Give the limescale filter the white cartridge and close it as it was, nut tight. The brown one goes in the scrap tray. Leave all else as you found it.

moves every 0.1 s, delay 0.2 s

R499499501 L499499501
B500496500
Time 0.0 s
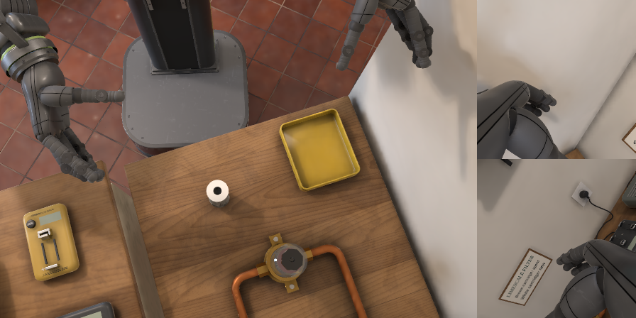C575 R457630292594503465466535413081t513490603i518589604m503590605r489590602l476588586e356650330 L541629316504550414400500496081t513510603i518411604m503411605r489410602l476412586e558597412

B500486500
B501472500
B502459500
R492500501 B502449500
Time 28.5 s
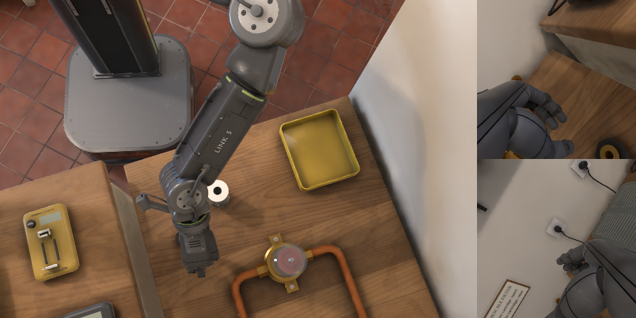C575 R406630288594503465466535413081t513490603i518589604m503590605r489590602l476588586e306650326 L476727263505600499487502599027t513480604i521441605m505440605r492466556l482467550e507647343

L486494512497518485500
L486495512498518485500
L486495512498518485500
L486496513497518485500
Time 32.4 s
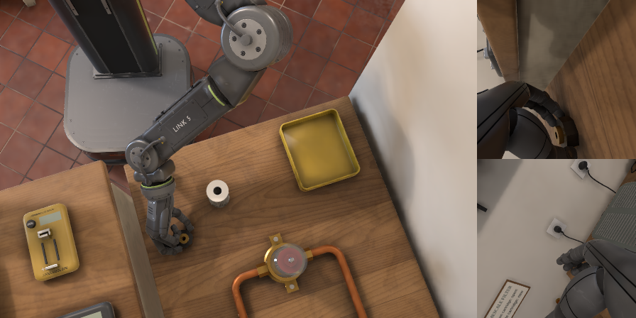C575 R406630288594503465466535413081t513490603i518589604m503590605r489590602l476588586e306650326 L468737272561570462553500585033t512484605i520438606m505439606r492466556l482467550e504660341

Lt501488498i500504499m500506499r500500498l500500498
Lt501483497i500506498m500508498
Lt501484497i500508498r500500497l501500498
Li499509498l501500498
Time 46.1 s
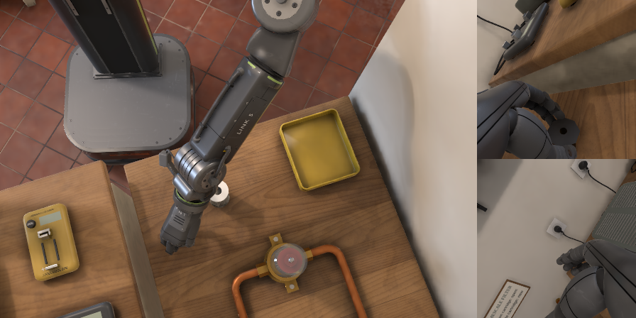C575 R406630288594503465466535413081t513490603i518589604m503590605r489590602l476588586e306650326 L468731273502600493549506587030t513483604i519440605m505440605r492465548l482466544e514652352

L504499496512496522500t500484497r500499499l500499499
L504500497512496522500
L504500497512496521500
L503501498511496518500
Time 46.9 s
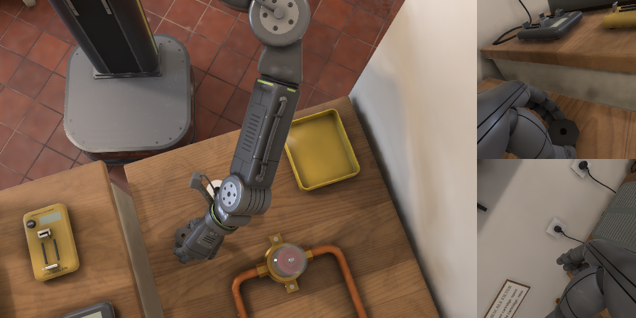C575 R406630288594503465466535413081t513490603i518589604m503590605r489590602l476588586e306650326 L470731271458589517538500592030t512483605i519440605m505440605r492465547l482465543e512663351

hold
hold
hold
L499502500
L499504500
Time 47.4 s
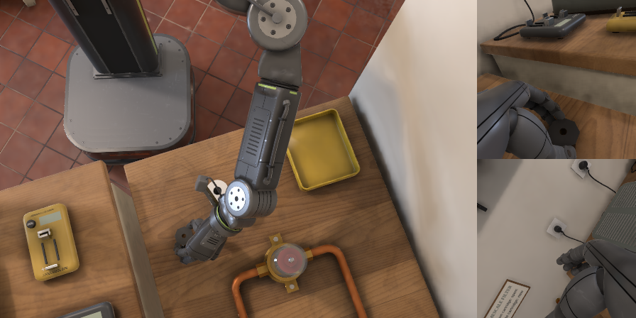C575 R406630288594503465466535413081t513490603i518589604m503590605r489590602l476588586e306650326 L470732271454587518537500593030t512483605i519440605m505440605r492465547l482465543e511665351

L499506500
L499506501
L499507501
L499506501
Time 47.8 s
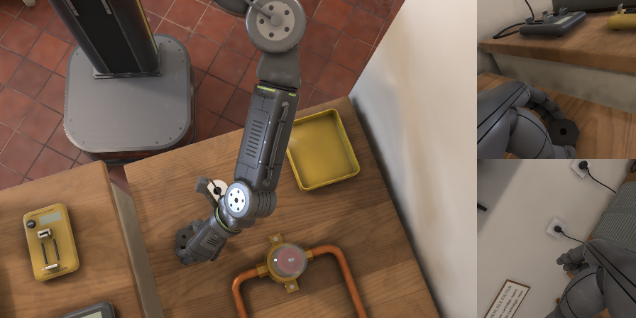C575 R406630288594503465466535413081t513490603i518589604m503590605r489590602l476588586e306650326 L470733271454587518537500593030t512483605i519440605m505440605r492465547l482465543e511666351

L499505500
Lt502484496r500499500
hold
hold
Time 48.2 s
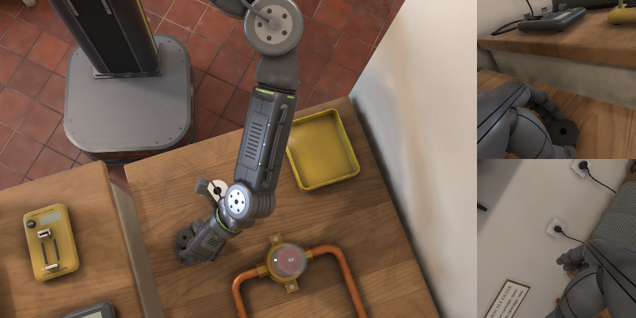C575 R406630288594503465466535413081t513490603i518589604m503590605r489590602l476588586e306650326 L470736271454587518537500593030t512483605i519440605m505440605r492465547l482465543e510667350

hold
Lt502486497i500507499m500507498
Lt501494499i500503499m500503499
Lt499500500i499500500m500499500
Lt499501500i499499500
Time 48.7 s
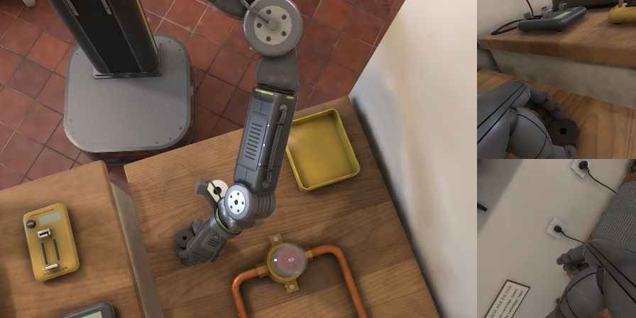C575 R406630288594503465466535413081t513490603i518589604m503590605r489590602l476588586e306650326 L470736270454587518537500593030t513483604i520440605m505440605r492464547l482465543e510667350

Lt500501500i500498500m500498500
Lt500502500i500498500m500498500
Lt500504500i500496500m500496500
Lt500505500i500494500m500493500r500501504l500501503
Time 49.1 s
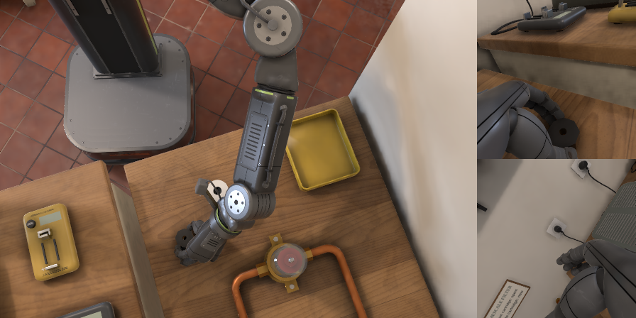C575 R406630288594503465466535413081t513490603i518589604m503590605r489590602l476588586e306650326 L470736270454587518537500593034t512485604i519439605m505438606r492464547l482465543e510667350

Lr500501503
Lm500497500r500502505l501501505
Lr500500503l500500503
Lr499499503l500500502
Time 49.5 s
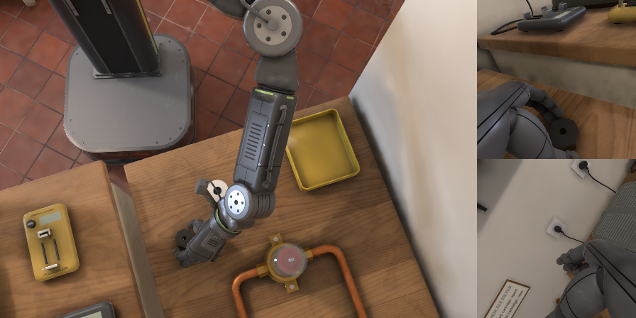C575 R406630288594503465466535413081t513490603i518589604m503590605r489590602l476588586e306650326 L470736271454587518537500593045t512490604i519433605m505432606r492465550l482466545e510667350

Lr500500502l500500501
Ll500500501
hold
Lr500500501l500500501
Lr500501501l501501501
L500497501r500501501l501501501
L501490501
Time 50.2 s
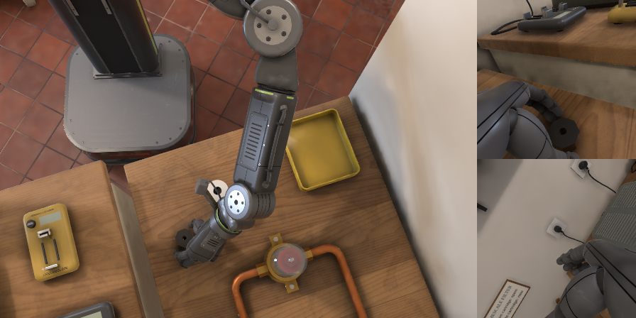C575 R406630288594503465466535413081t513490603i518589604m503590605r489590602l476588586e306650326 L470736270454587518537500593046t512491604i519432605m505431606r492466554l482466549e510667350

L503483500
L504477499
L505475499
L504477499
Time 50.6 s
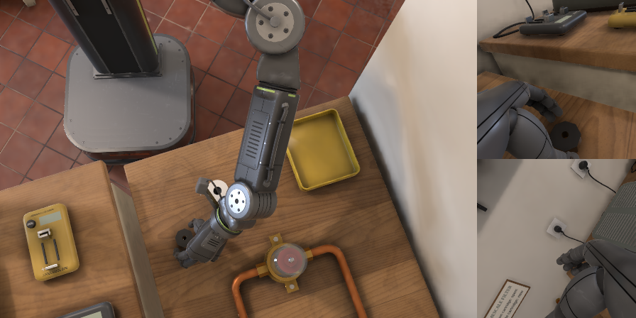C575 R406630288594503465466535413081t513490603i518589604m503590605r489590602l476588586e306650326 L470733270454587518537500593046t512491604i519432605m505431606r492466555l482467550e510666351

L503482500
L502489500
hold
hold
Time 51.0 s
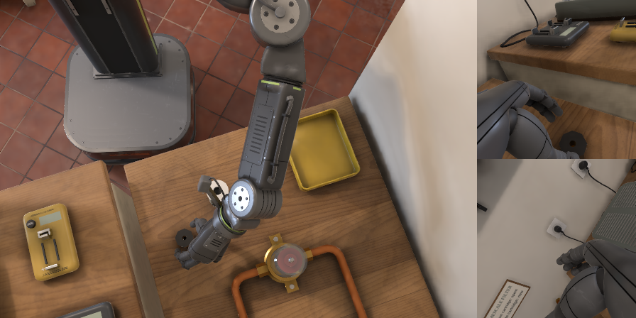C575 R406630288594503465466535413081t513490603i518589604m503590605r489590602l476588586e306650326 L472726270454587518537500593046t512491604i519432605m505431606r492466555l482467550e512663352

hold
L500489501500499500500i501498500m500499500e501492498
L502479501500497499500t500506500i501493500m500494500
L509471500498492497500t500510500i500490500m500490500
L518468499497486495500i500492500
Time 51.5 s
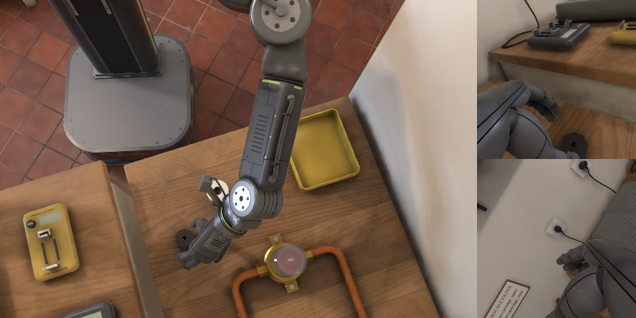C575 R406630288594503465466535413081t513490603i518589604m503590605r489590602l476588586e306650326 L472725270454587518537500593047t512491604i520432605m505431606r492466555l482467550e512662352

L526468497496482494500
L530470496495479494500
L533473495495478494500
L535475494495478493500
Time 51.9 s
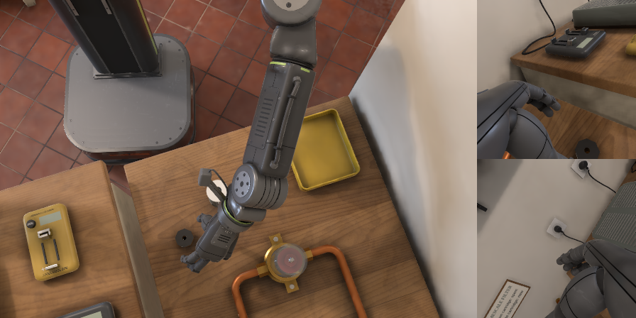C575 R406630288594503465466535413081t513490603i518589604m503590605r489590602l476588586e306650326 L477715269456589510525501597066t512500605i520422605m505421606r492466555l482467550e517654356

Re500501499 L536477494495478493500e507479513
L536479494495478493500
L536481494495478493500
L536482494495478493500
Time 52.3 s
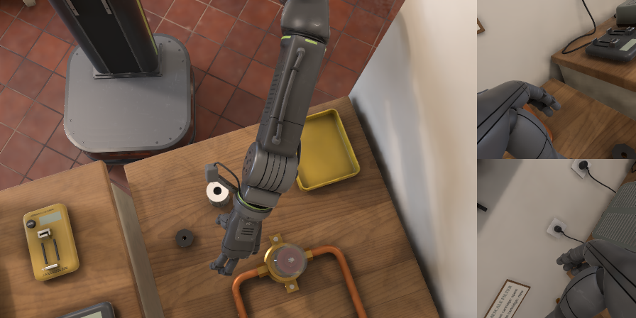C575 R406630288594503465466535413081t513490603i518589604m503590605r489590602l476588586e306650326 L489707266463593495500506600066t512501604i520422605m505421606r492466555l482467550e520648362

L536484494495478493500
L535486494495478492500
L534489494495478492500
L533491494495478492500
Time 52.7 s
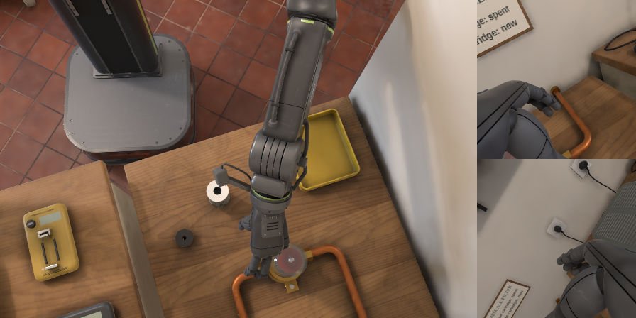C575 R406630288594503465466535413081t513490603i518589604m503590605r489590602l476588586e306650326 L502702264473594481476512596066t512501604i520422605m505421606r492466555l482467550e522643366

L531495494495477492500
L528500495495478493500
L520512497496484494500
L511523499497490496500e496507490
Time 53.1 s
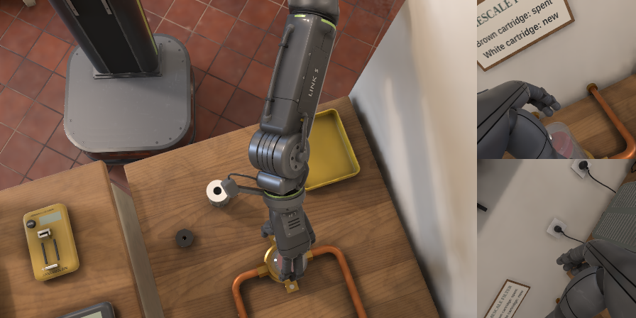C575 R406630288594503465466535413081t513490603i518589604m503590605r489590602l476588586e306650326 L513699261486595471454520587067t512501604i520422605m505421606r492466555l482467550e522643367

L504526500
L501521501t500497500i500503500m500502500
L500514501t500495500i500505500m500505500
L499508501t500495500i500505500
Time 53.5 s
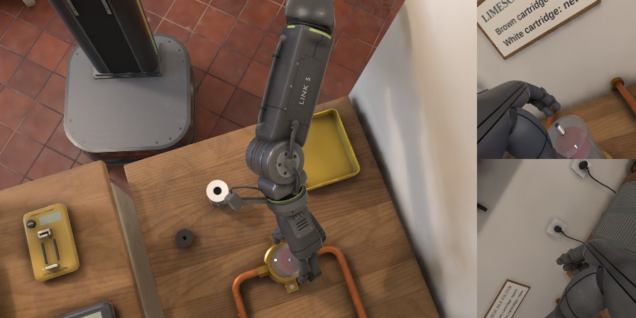C575 R406630288594503465466535413081t513490603i518589604m503590605r489590602l476588586e306650326 L519704260496594467443525578067t512501604i520422605m505421606r492466555l482467550e521645364

Lt500495500i500505500m500505500
Lt500495500i500501500m500505500
Lt501500500m500505500
Lt500498500i500502500m500501499
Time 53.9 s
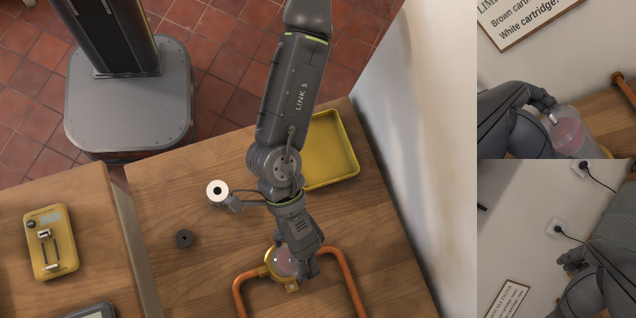C575 R406630288594503465466535413081t513490603i518589604m503590605r489590602l476588586e305649326 L519708260496594466443526578057t512496604i520426605m505426606r492466555l482467550e521647363

Lt500491500i499505500m500503499r500500499l500500499
Lt500485499i499508500m500506499r500500497l500500498
Lt501483499i499508500m500507499
Lt501483499i500509500m500508499r500500497l501500498
L498498501i500510500l501499498
Lm500508499r500500498
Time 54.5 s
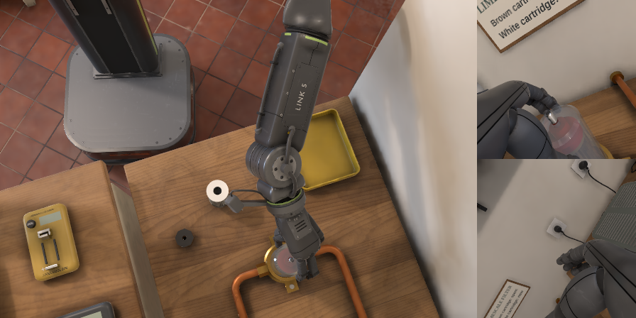C575 R406630288594503465466535413081t513490603i518589604m503590605r489590602l476588586e305649326 L519709260496594467443525578053t512494604i520427605m505428605r492466553l482467548e521647363

Lr500500498l500500498
hold
Lr500500498l500500498
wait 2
L498489501r499499499l500499499
L498477501
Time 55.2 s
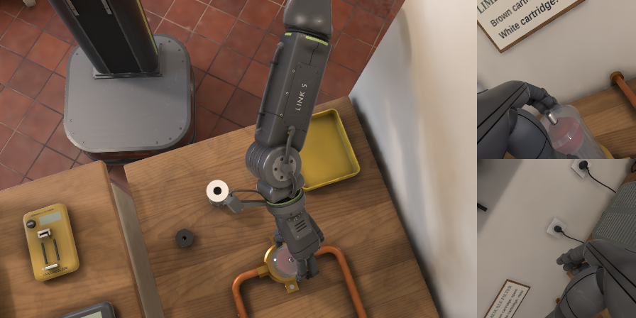C575 R407630288594503465466535413081t513490603i518589604m503590605r489590602l476588586e305649326 L519708260496594467443525578053t512493604i520427605m505428605r492466549l482467544e521647363

L498462501
L499451502
L499444502i499509500r500499499l500499499
L499440501e501481507
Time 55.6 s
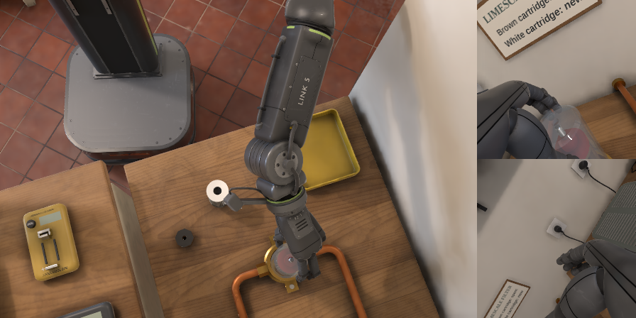C575 R407630288594503465466535413081t513490603i518589604m503590605r489590602l476588586e305649326 L519701260496594466443526578053t512494605i521428605m505429605r491466548l482466543e521645364

L499438501e500481505
L501440505500499500500e500482505
L508457520500497500500
L516480535500494500500
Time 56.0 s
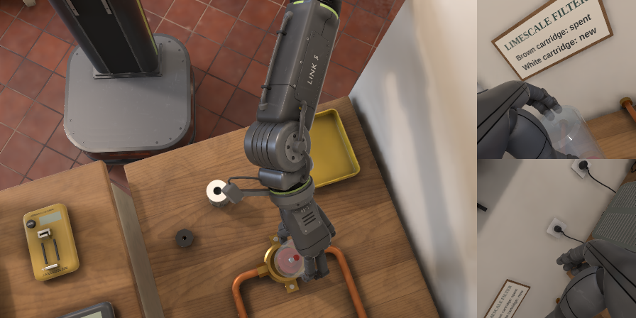C575 R406630288594503465466535413081t513490603i518589604m503590605r489590602l476588586e305650326 L519682260496594466443526578053t512494605i520428605m505429605r491465547l482465543e522640367

L521510543500493500500
L521535542500493500500
L517553535500494500500
L513563528501495500500t503483499r500499500
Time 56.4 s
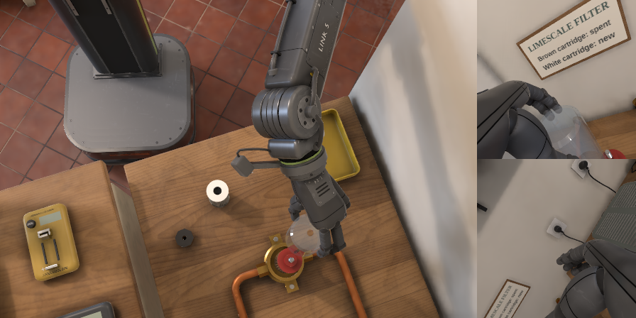C575 R406630288594503465466535413081t513490603i518589604m503590605r489590602l476588586e305650326 L524676270498594466438526574053t512494605i520428605m505429605r491465547l482465543e525640376

L509567521501496500500
L506567516501497500500
L503558511
L501545507500499500500
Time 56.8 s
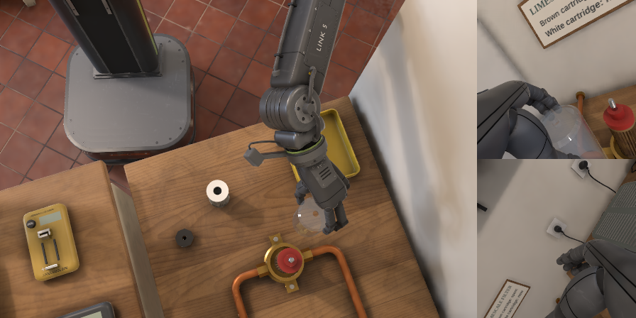C575 R406630288594503465466535413081t513490603i518589604m503590605r489590602l476588586e305650326 L529697279500594466434525571053t513494605i520428606m505429605r492464547l482465543e527646384

L499527504
L499513502
Lt500483498
hold
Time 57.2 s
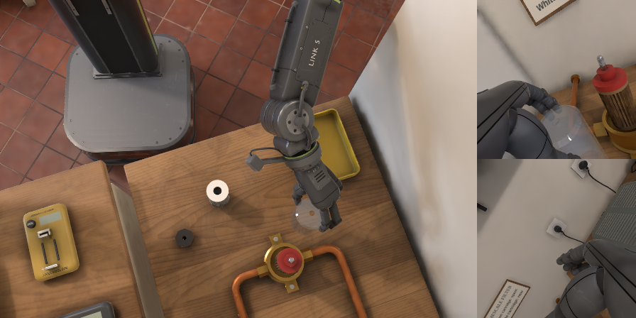C575 R407630288594503465466535413081t513490603i518589604m503590605r489590602l476588586e305650326 L530712281501594467433525570053t514494605i520428606m505429605r492464547l482465543e527649382

hold
hold
L500504501500500501500
L501510501
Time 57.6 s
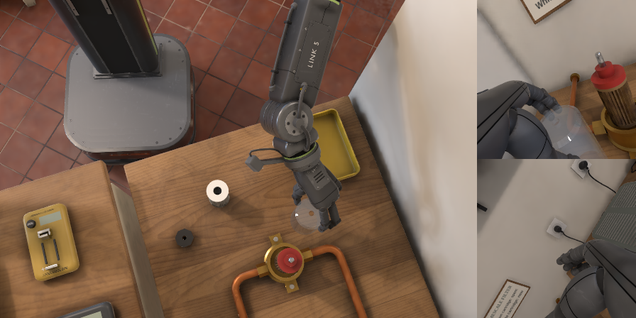C575 R406630288594503465466535413081t513490603i518589604m503590605r489590602l476588586e305650326 L530712281501594466433525570053t513494604i520428606m505429605r492464547l482465543e527649381

L501512502500500501500
L501509501500500501500t501487500i499506500m500505500
L500506502t500496500i500502500m500502500
L500503501t500501500i500499500m500499500
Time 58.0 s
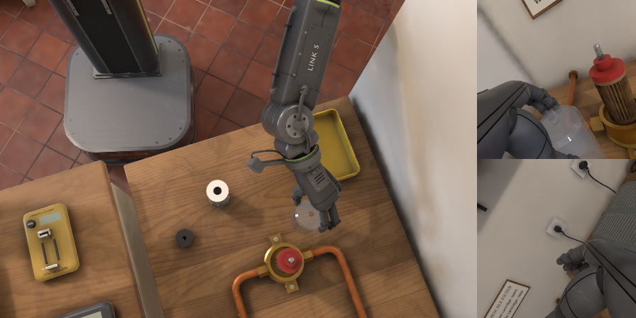C575 R406630288594503465466535413081t513490603i518589604m503590605r489590602l476588586e305650326 L530716281499594467433524570053t513494604i520428606m505429605r492464547l482465543e526650381

L499501501t500501500m500499500
Lt500501500i500498500m500498500
Lt500502500i500497500m500497500
Lt500503500i500496500m500496500
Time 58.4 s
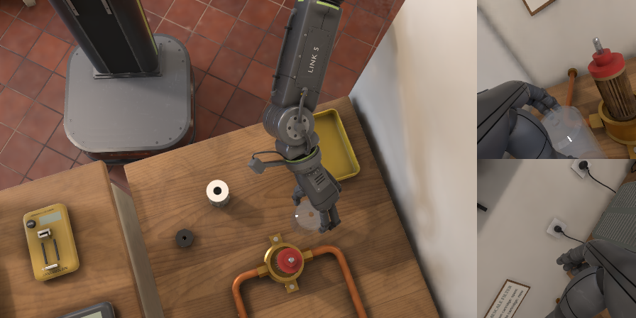C575 R406630288594503465466535413081t513490603i518589604m503590605r489590602l476588586e305650326 L530717281499594467433524570057t512496604i520426605m505427605r492464547l482465543e526650380

Lt500503500
Li500499500m500497500r500501503l500501501
L499494501l500502505
L499486501r500502504l500501503
L498475499501501500500t500494500i500505500m500506500r500501506l501501506
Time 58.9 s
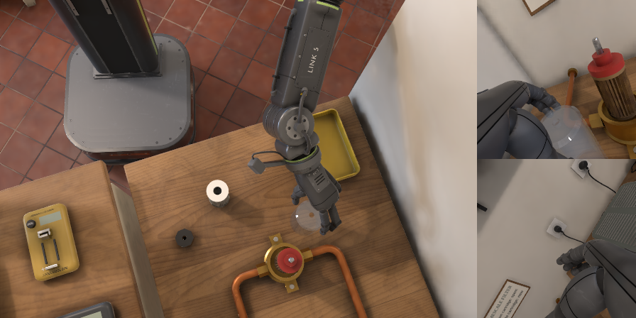C575 R406630288594503465466535413081t513490603i518589604m503590605r489590602l476588586e305650326 L530717281499594467433524570064t512499605i520422606m505423606r492465549l482465543e526650380

L496463494504503499500t500489500i500510500m500512500
L491458485508506499500t500488500i500511500m500512500
L485458474512510498500t500489500i500511500m500512500l500500501
L480463466515512497500t500504500i500505500m500506500e487477459
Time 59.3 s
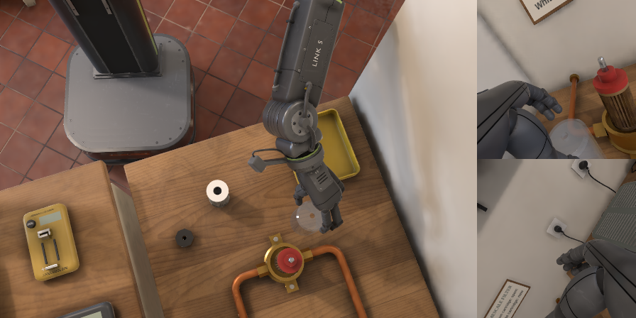C575 R407630288594503465466535413081t513490603i518589604m503590605r489590602l476588586e305650326 L530709280499595469434523572049t512492605i520430606m505431606r492466555l482467550e527649382

L478469461516513497500i500506500m500505500e482477451
L477477460516514497500t500496499i499503499m500502499e477479447
L478487462516514497500t500498500i500503500m500501500e473485446
L481501470513512497500t500494500i500501500e474491453
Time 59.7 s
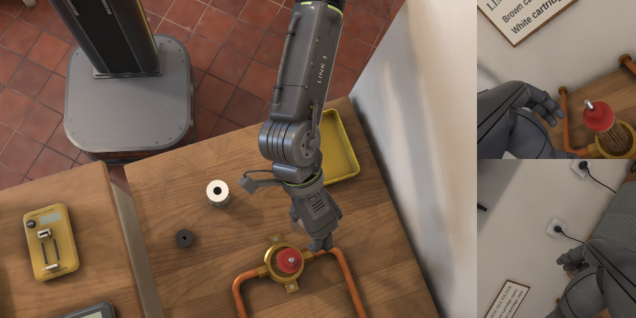C575 R406630288594503465466535413081t513490603i518589604m503590605r489590602l476588586e305650326 L524698269498599485444511582040t512492605i520439606m505440606r492466555l482467550e524643371

L488517482508507498500t500495500
L494524493t500494500
L498522499t500498500i500501500m500501500
L499516501t501494499i499505499m500505499r500500499l500500499
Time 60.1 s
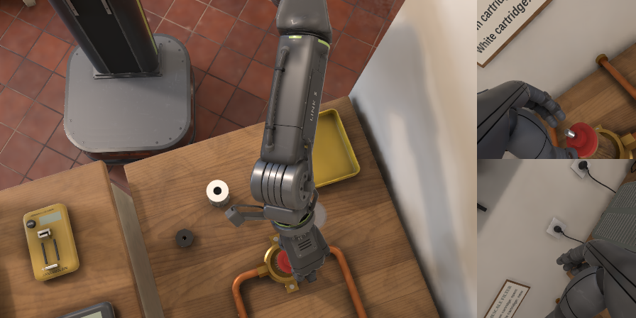C575 R406630288594503465466535413081t513490603i518589604m503590605r489590602l476588586e306650326 L519700260500600500455500589032t512485604i520440605m505440606r492466555l482467550e516639356

L499510501t500495500i500505500m500506500r500501500l501500500
Li500504500m500505500
Lt500497500i500504500m500505500r500500501
Lt500496500i500505500m500506500
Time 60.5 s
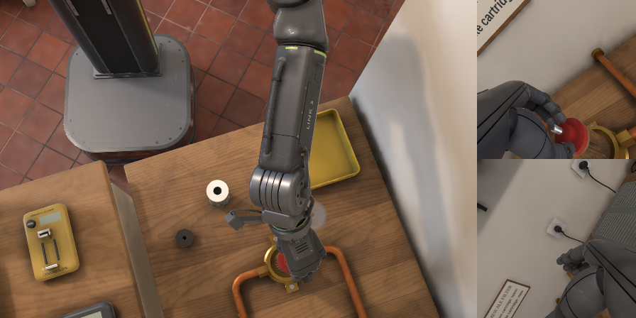C575 R407630288594503465466535413081t513490603i518589604m503590605r489590602l476588586e306650326 L519705259500600500455500589021t513479604i520445605m505445605r492466555l482467550e515642354

L499499502t500496500m500501500
Lt499500500i500501500m500502499
Lt500495499i499502499m500505498r500500499l500500499
L499498502t501489497i499505498m499508497r500500497l500500498
L499489502t501486495i499508497m499509496
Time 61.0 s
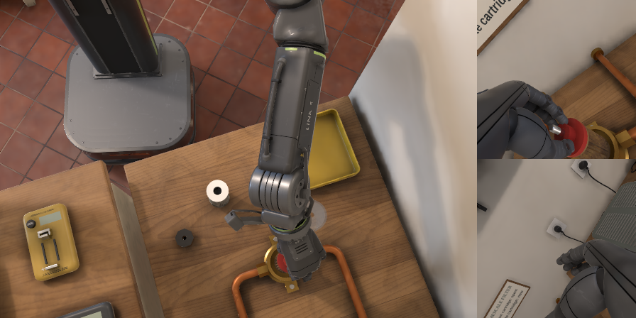C575 R406630288594503465466535413081t513490603i518589604m503590605r489590602l476588586e306650326 L519705259500600500455500589017t513477605i520447606m506447606r492466556l483467550e515642354

L499478502t501487496r500500497l500500498
L498463502t500492498i499505499m500507498l500500498
L494456504500501500500i499504499m500506498r500500498
L479467513500503500500r500500498l501500498
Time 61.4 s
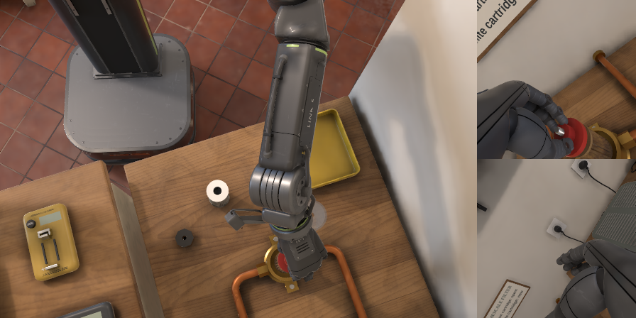C575 R407630288594503465466535413081t513490603i518589604m503590605r489590602l476588586e306650326 L519702259500600500455500589014t513475604i520448605m505448605r492466552l482467548e515641354

L463487523500505500500m500507497r500500498e508492516
L455513529500506500500
L455534528501506500500t500489497i499505498m500507497r500499498l500500498
L461550524501505500500t500487496i499506498m500508497
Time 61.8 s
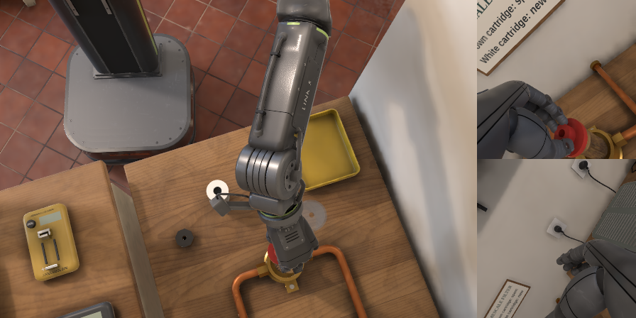C575 R406630288594503465466535413081t513490603i518589604m503590605r489590602l476588586e305650326 L512693264500600499458501591015t513476604i520448605m505448606r492467550l483467546e517638358

L468559519501505501500l500499499
L476564515r499499499l500499499e496518490
L483564511500503501500t501489497i499504499m499507497
L489557508t501487496i499505498r500499499l500499499
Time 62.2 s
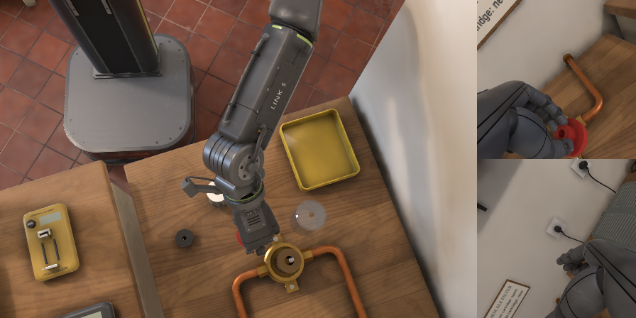C575 R406630288594503465466535413081t513490603i518589604m503590605r489590602l476588586e306650326 L500709271501600500463500593014t513475604i520449605m506448606r492466548l482466544e519641360

L494545506i499506498m499508496r500499499
L497527504
L498513502
Lt500491497i499503499m500505498
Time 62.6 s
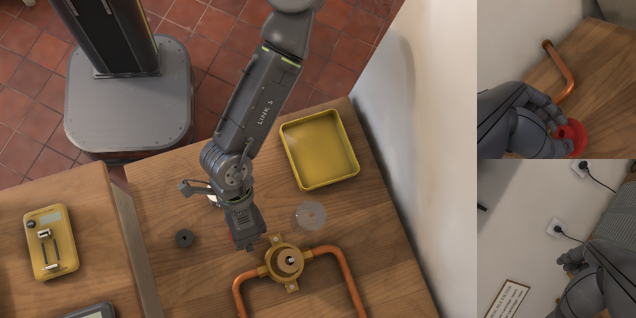C575 R406630288594503465466535413081t513490603i518589604m503590605r489590602l476588586e306650326 L497727273500600500465500594014t513475604i520449605m505448605r492464547l482465543e517647357

L499500501
hold
hold
L500505501500500499500
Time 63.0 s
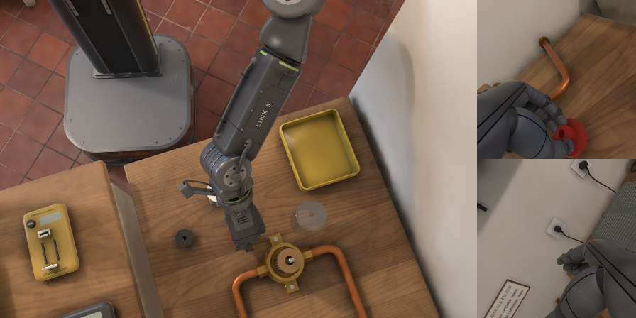C575 R406630288594503465466535413081t513490603i518589604m503590605r489590602l476588586e306650326 L496729273500600500465500594015t513476604i519449605m505448605r492464547l482465543e517649356

L500511500501500498500
L500513500
L500510500t500493498i500503499m500504498
L500507501t500498500i500501500m500501500
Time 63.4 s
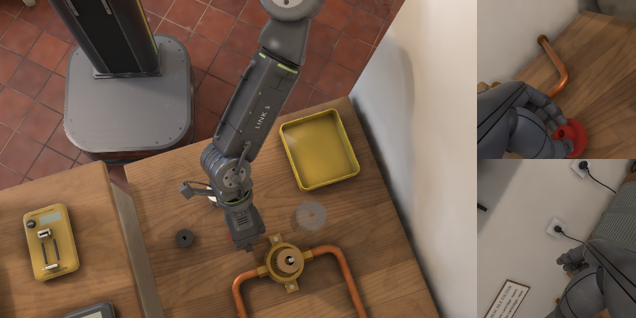C575 R406630288594503465466535413081t513490603i518589604m503590605r489590602l476588586e306650326 L497732273501600501465500594015t513476604i519448605m505448605r492464547l482465543e516650355

L500504501500500499500t500501500i500499500m500499500
Lt500501500i500498500m500499500
Lt500502500i500498500m500498500
Lt500502500i500497500m500498500
